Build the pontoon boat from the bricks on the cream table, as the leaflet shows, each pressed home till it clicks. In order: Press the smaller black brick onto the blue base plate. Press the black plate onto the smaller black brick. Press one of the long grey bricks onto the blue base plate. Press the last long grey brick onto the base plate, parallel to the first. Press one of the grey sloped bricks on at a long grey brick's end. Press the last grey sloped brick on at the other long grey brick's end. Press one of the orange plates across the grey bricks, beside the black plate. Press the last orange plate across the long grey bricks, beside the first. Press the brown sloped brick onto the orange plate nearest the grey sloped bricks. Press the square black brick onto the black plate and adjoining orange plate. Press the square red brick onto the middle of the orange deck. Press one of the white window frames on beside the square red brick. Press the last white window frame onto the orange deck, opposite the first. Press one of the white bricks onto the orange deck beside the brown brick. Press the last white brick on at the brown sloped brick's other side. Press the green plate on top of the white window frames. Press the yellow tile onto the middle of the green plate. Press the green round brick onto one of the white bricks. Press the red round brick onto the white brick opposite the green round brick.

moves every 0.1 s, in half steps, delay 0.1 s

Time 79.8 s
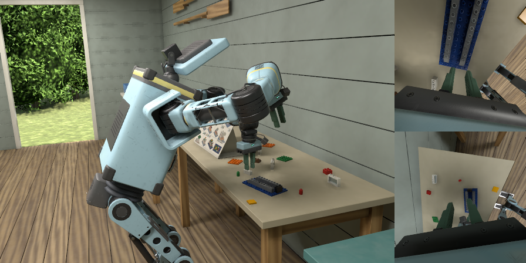C514 R583581583530595510429529436038e543546506 L558639627502600501416502446025e525566693

R515572549497504508536 L479412599503500492500e469430593
R522594573496504511500 L477412600503500492500e458434593
R528602585496504513500 L478412602503500492500
R527604587495504515500 L476414602504500493500
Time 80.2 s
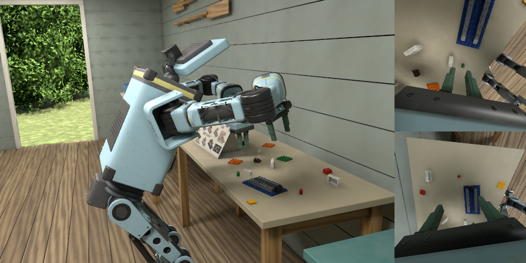C514 R587597595523597507426523437082e551549515 L554620647508600503416508446025e518551712

R527604589497504516500e551530598 L477412600504500493500
R529604590497506514500 L476412602504500493500
R529602590496506513500 L478414602503500492500
R529602590496504513500 L479414600503500492500
